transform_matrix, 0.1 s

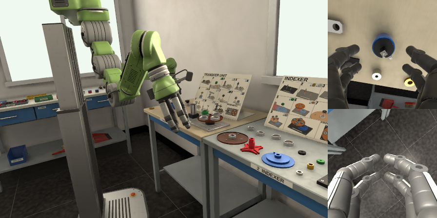R 315 -697 239, 29 -22 -93, -36 -93 10, 4, tips 18 -10 147, 18 10 147, -18 10 147, -18 -10 147. L 557 350 100, 0 0 -100, -88 -47 0, 78, tips 18 47 147, 18 -47 146, -18 -47 146, -18 46 146. Base. Camera 153 -1280 455, 19 95 -26, 97 -21 -8
right matrix: 0.885 -0.365 0.289 0.315 -0.311 -0.926 -0.215 -0.697 0.346 0.101 -0.933 0.239; gripper: 0.004; thumb: 0.018 -0.010 0.147; index: 0.018 0.010 0.147; middle: -0.018 0.010 0.147; ring: -0.018 -0.010 0.147
left matrix: 0.470 -0.883 -0.001 0.557 -0.883 -0.470 0.003 0.350 -0.003 -0.001 -1.000 0.100; gripper: 0.078; thumb: 0.018 0.047 0.147; index: 0.018 -0.047 0.146; middle: -0.018 -0.047 0.146; ring: -0.018 0.046 0.146
base: 0.000 0.000 0.000

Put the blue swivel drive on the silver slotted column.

right matrix: 0.885 -0.364 0.289 0.315 -0.311 -0.926 -0.215 -0.697 0.346 0.101 -0.933 0.239; thumb: 0.018 -0.010 0.146; index: 0.018 0.010 0.146; middle: -0.018 0.010 0.146
left matrix: 0.585 -0.811 -0.002 0.556 -0.811 -0.585 0.004 0.349 -0.005 0.000 -1.000 0.086; ring: -0.018 0.047 0.146
